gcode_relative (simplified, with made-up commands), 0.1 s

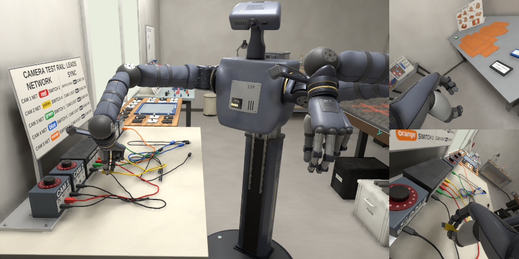R 539 -300 90, 4 -6 -100, -82 -57 0, 9, tips 15 35 124, 24 59 126, 6 59 126, -10 43 56, -22 42 51. L 498 362 298, 4 -6 -100, -82 -58 0, 34, tips 15 -23 124, 24 -71 125, 7 -72 125, -10 -40 66, -22 -39 60. Base. Camera 1087 496 544, -76 -57 -31, -61 80 1

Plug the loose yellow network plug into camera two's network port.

T1 G91 G1 X5.0 Y-5.3 Z-4.7 A0.0 B-0.1 C0.5 S0.0
T1 M100 (thumb) -0.1 -1.2 0.1
T1 M100 (middle) 0.1 1.2 1.0
T1 M100 (little) 0.0 -0.2 1.1
T2 G91 G1 X0.0 Y0.0 Z0.0 A0.0 B0.0 C0.0 S33.6
